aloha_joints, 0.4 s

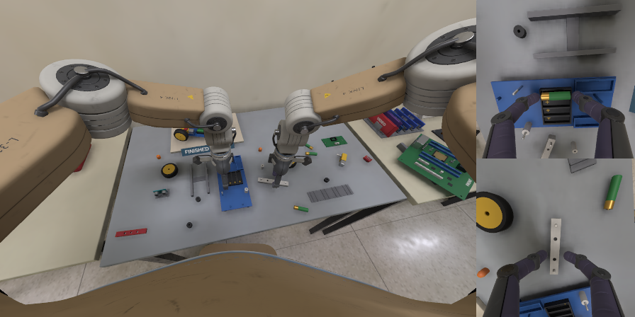R joints 101 7 -128 93 -53 8 5, 383 -137 841, -1 0 -100, -99 16 1, 26, tips 0 -22 146, 0 21 146. L joints 91 -5 -111 75 -70 6 1, 385 50 845, 0 0 -100, 99 17 0, 52, tips 0 35 146, 0 -34 146. Torso joints 514. Base. Head 0 54. Camera 94 -1 1373, 58 0 -81, 0 -100 0
[1.594, -0.095, -1.943, 1.308, -1.215, 0.097, 0.022, 0.41, 0.000, 0.035, 0.146, 0.000, -0.034, 0.146, 1.767, 0.115, -2.230, 1.629, -0.921, 0.144, 0.095, 0.20, 0.000, -0.022, 0.146, 0.000, 0.021, 0.146, 0.514, 0.000, 0.000, 0.000, -0.001, 0.948]

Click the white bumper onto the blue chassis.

[1.620, -0.087, -1.922, 1.332, -1.237, 0.110, 0.035, 0.42, 0.000, 0.035, 0.146, 0.000, -0.034, 0.146, 1.767, 0.115, -2.230, 1.629, -0.921, 0.144, 0.095, 0.20, 0.000, -0.021, 0.146, 0.000, 0.021, 0.146, 0.514, 0.000, 0.000, 0.000, 0.001, 0.948]
